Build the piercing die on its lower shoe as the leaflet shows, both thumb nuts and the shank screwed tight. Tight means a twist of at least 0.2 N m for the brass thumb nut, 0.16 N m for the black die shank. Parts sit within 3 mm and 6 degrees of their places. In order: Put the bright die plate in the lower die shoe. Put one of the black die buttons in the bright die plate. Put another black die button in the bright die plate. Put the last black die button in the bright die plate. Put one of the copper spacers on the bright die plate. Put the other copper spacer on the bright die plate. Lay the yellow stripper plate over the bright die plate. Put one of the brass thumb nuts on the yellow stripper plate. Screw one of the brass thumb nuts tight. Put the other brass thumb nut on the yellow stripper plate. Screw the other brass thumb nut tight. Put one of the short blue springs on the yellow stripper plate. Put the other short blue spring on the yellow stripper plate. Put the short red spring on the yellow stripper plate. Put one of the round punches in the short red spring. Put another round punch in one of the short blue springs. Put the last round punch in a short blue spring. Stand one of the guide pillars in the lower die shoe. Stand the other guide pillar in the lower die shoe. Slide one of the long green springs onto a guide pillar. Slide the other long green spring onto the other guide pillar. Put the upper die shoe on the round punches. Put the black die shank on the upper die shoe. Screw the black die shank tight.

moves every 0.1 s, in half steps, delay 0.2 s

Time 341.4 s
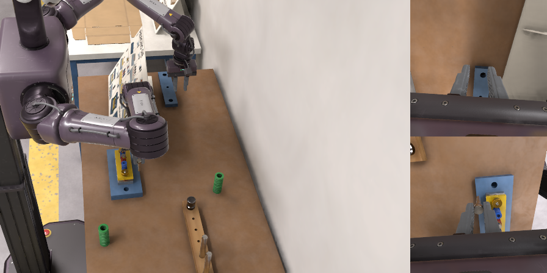C545 R463815527500600500402500479015e482717466 L499822628500600500402500480029e434721649

R475526522
R493518503
hold
hold
R496500499
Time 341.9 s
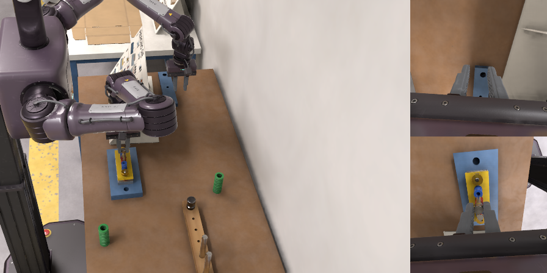C545 R453818537500600500402500479015e484720477 L499822629500600500402500480029e434721649

hold
hold
hold
hold
R499498494
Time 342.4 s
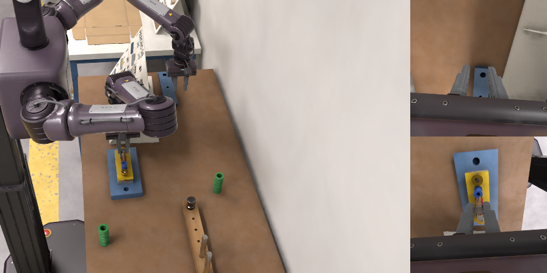C545 R453819537500600500402500479015e484720477 L498821629500600500402500480029e434721649

R499498494
hold
hold
hold
R498504498
R498508498
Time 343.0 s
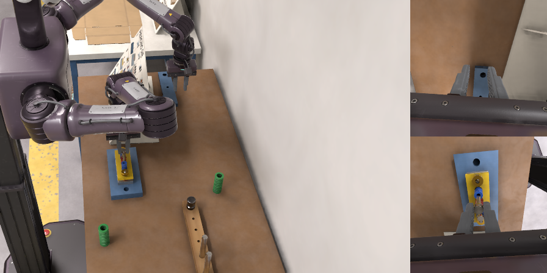C545 R454819536500600500402500479015e484720476 L499821629500600500402500480029e434721649

R498510498
R498510498
R498510498
R498510498
R498510498
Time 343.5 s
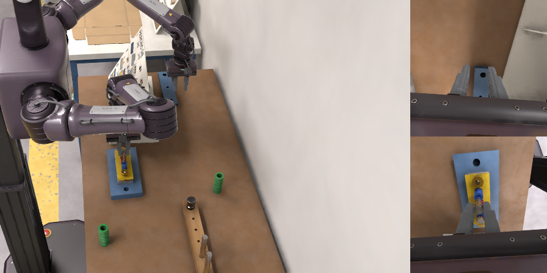C545 R454821536500600500402500479015e484722477 L499821629500600500402500480029e434721649

R496510497
R496510497
R498510498
R498510498
R498510498
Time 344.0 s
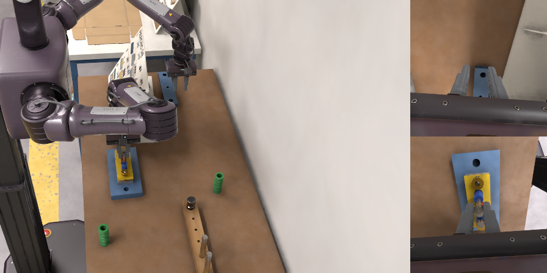C545 R453824536500600500402500479015e484724477 L499821629500600500402500480029e434721649

R498510498
R498510498
R498510498
R498510498
R498510498
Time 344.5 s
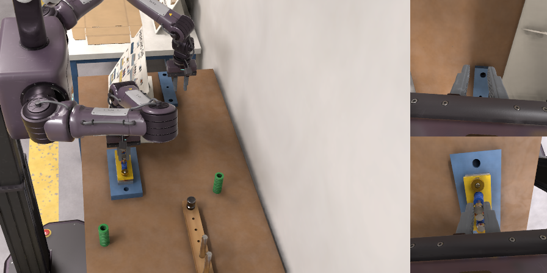C545 R454828536500600500402500479015e485726478 L499821629500600500402500480029e434721649

R498508498
R498506498
R498506498
R496506497
R496504497e499500506
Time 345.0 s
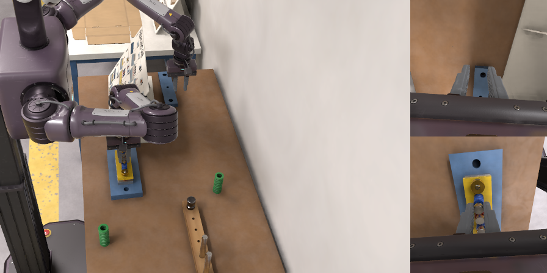C545 R454830536500600500402500479015e485728478 L499821628500600500402500480029e434721649

R498506498e499500506
R498508498e499504504
hold
hold
hold
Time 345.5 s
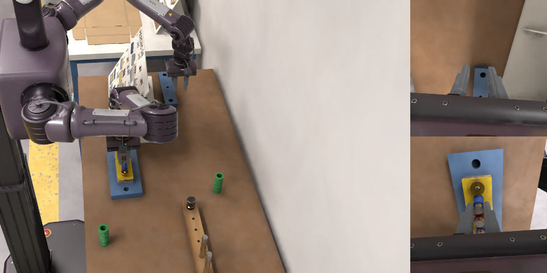C545 R453832536500600500402500479015e485728479 L498822628500600500402500480029e433721649

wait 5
R498500498500500500519
hold
hold
hold
hold
R498498498
R498488498
R498470498
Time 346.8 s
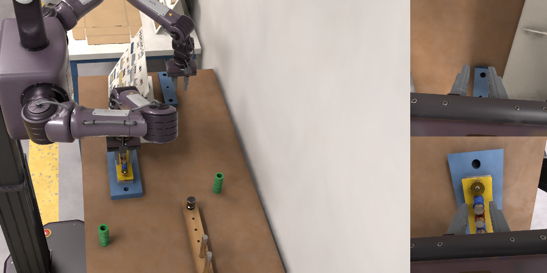C545 R454832536500600500402500479034e485729479 L499821629500600500402500480029e433721649

R512460482
R535460454
R559466428
R570474414
R573482410e461480397
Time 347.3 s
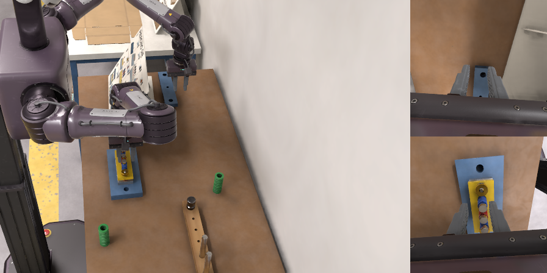C545 R459824530500600500402500479034e482722464 L498822629500600500402500480029e433721649

R573486410e455484406
R574488413e453492417
R574490413
R574492413
R575492411
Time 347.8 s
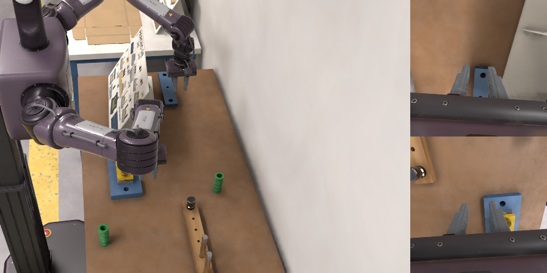C545 R481819506499600500402499479034e470719437 L499821628500600500402500480029e433721649

R576492411
R575494411498498498500e474500475
R574494413e483496484
R576492413
R574494415
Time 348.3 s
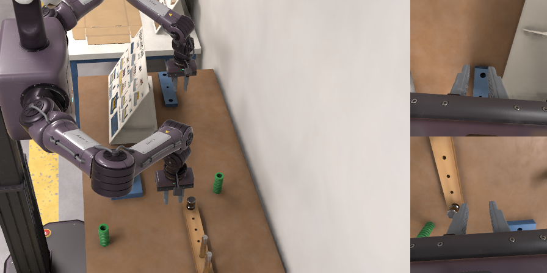C545 R502818481500600500402500478034e460720426 L499821628500600500402500480029e433721649

R569496418
R559496430
R543496447
R524496470e513512509
R508498489e509510506
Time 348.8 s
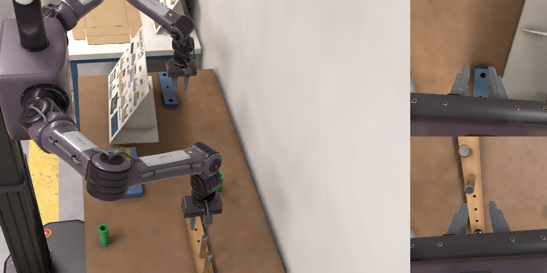C545 R520817461500600500402500478034e460720426 L499821628500600500402500480029e433721649

hold
hold
hold
hold
hold
